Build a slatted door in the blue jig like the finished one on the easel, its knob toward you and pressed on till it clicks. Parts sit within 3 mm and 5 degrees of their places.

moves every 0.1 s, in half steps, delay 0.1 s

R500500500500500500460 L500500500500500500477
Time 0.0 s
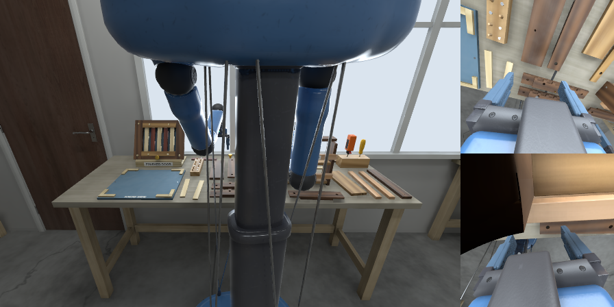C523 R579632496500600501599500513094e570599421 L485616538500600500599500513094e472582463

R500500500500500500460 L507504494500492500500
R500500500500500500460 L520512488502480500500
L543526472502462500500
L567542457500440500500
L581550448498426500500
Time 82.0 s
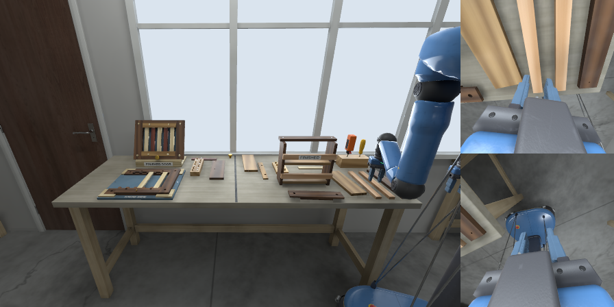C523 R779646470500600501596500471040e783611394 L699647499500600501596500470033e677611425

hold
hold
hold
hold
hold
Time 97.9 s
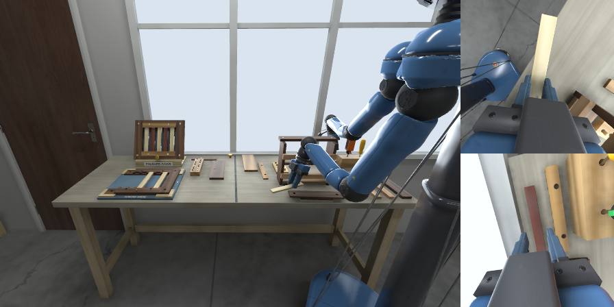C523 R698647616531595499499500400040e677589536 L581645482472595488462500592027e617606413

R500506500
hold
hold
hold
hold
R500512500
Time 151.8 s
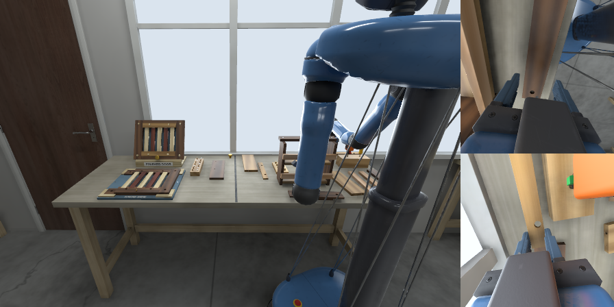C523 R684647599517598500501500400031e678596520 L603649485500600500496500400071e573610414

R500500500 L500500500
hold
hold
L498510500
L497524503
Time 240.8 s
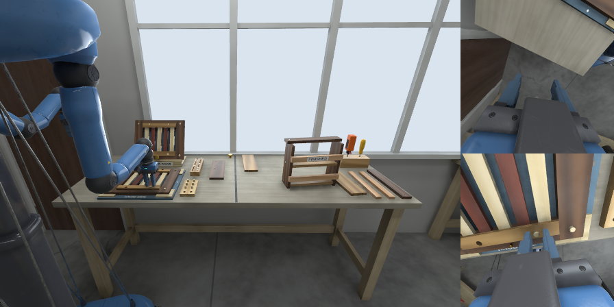C523 R394650493500600500600500501024e385598413 L271594542500600506524506403063e276563463

R588484540
R602490546
R606492545
R606492545
R606492547
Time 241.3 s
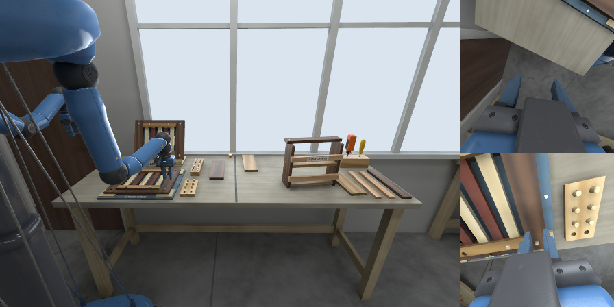C523 R418646503500600500600500501024e390597429 L271594542500600506524506403063e276563463

R604494545
R599496542
R579502534
R556512525
R529516512
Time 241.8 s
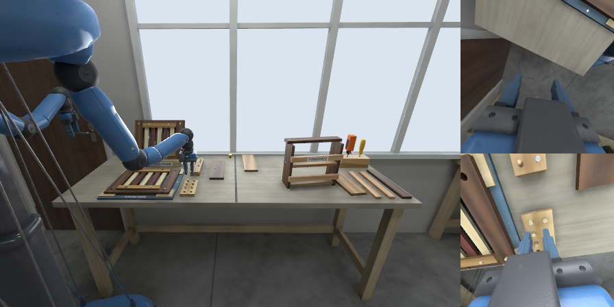C523 R444645515500600500600500501024e403591447 L271594542500600506524506403063e276563463

R509514504
R500510500
hold
hold
hold
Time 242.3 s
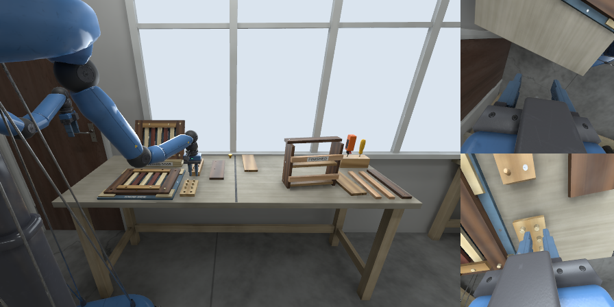C523 R448649517500600500600500501024e406590449 L271594542500600506524506403063e276563463

R500510500
R498522500
R498530500
R498532498
R500526500
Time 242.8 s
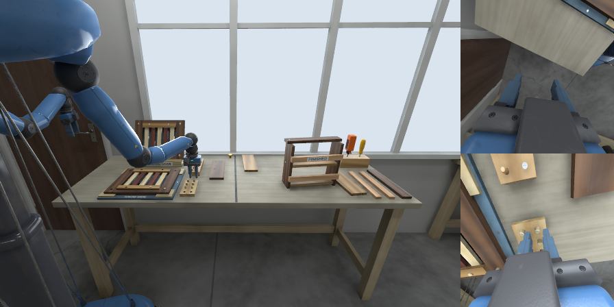C523 R448653517500600500600500501024e406589449 L271594542500600506524506403063e276563463

R500516500
hold
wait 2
R500500500500500500476
hold
hold
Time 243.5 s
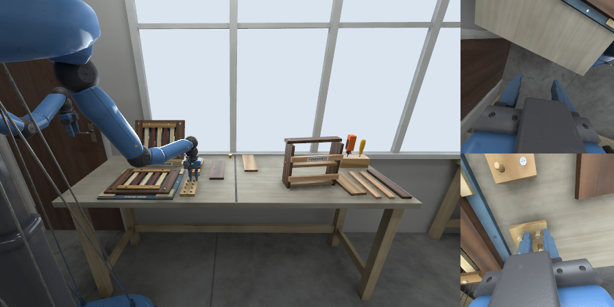C523 R448657517500600500600500501024e406589450 L271594542500600506524506403063e276563463

hold
hold
hold
R500494498
R500484498
R497466503
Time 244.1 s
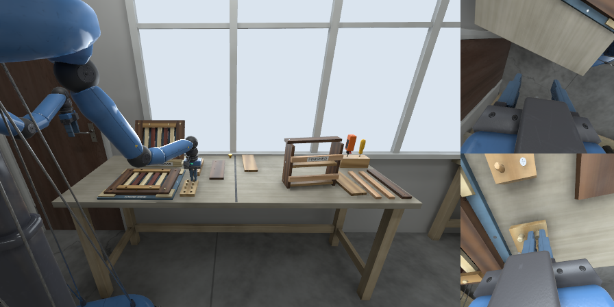C523 R448657517500600500600500501010e406589450 L271594542500600506524506403063e276563463

R488444511
R469442525
R445458547
R426476565
R414488576
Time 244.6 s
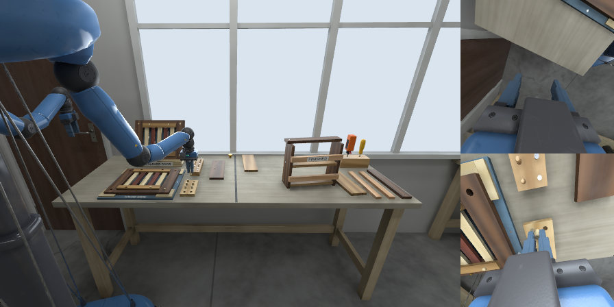C523 R441645523500600500600500501010e404589452 L271594542500600506524506403063e276563463

R408496579
R410500578
R424506565
R443516549502500502500
R467522527
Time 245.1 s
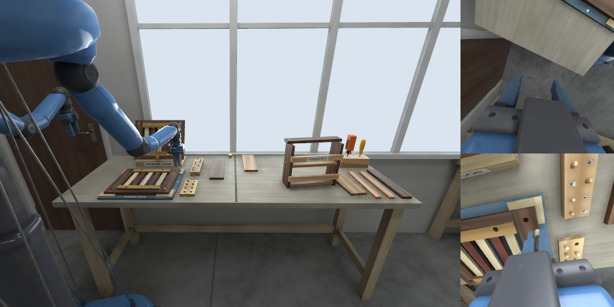C523 R417644543501600499600499501010e398583466 L271594542500600506524506403063e276563463

R488520511
R498514500
hold
hold
hold
